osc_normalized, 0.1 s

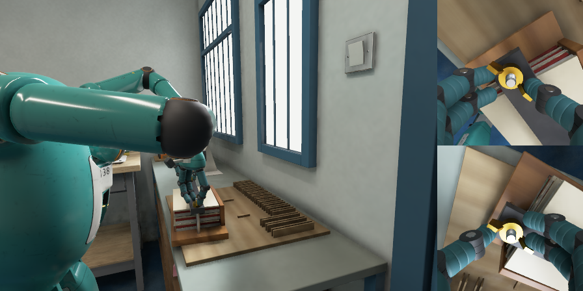R 379 -58 141, 1 -1 -100, -46 89 -1, 26, tips 0 -22 146, 12 20 146, -12 22 147. L 395 197 140, 0 0 -100, 79 -62 0, 26, tips 0 22 146, 12 -21 147, -12 -20 147. Base. Camera 285 -734 392, 24 96 -15, 97 -25 -4

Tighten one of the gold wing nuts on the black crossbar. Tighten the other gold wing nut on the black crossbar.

[0.003, 0.007, -0.002, 0.009, -0.012, -0.345, 0.62, 0.000, 0.000, 0.000, 0.000, 0.000, 0.000, 0.000, 0.000, 0.000, -0.005, 0.005, -0.001, -0.005, -0.006, -0.351, 0.63, 0.000, 0.000, 0.000, 0.000, 0.000, 0.000, 0.000, 0.000, 0.000, 0.000, 0.000, 0.000]
